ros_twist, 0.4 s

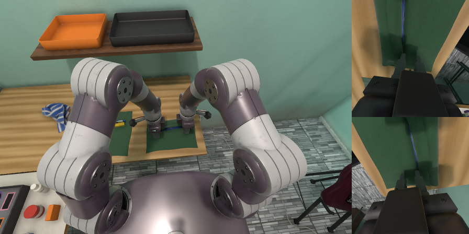R 383 -93 791, 0 0 -100, 100 0 0, 26. L 374 52 793, -1 1 -100, -100 0 1, 26. Base. Head -6 56. Camera 13 -7 1461, 55 -5 -83, -10 -100 0

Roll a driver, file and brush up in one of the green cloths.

right_twist: {linear: {x: -0.033, y: 0.002, z: 0.021}, angular: {x: 0.00, y: 0.00, z: 0.00}}
right_gripper: {position: 0.029}
left_twist: {linear: {x: -0.030, y: 0.001, z: 0.022}, angular: {x: 0.00, y: 0.00, z: 0.00}}
left_gripper: {position: 0.030}
cmd_vel: {linear: {x: 0.000, y: 0.000}, angular: {z: 0.000}}
head: {pan: 0.00, tilt: 0.00}
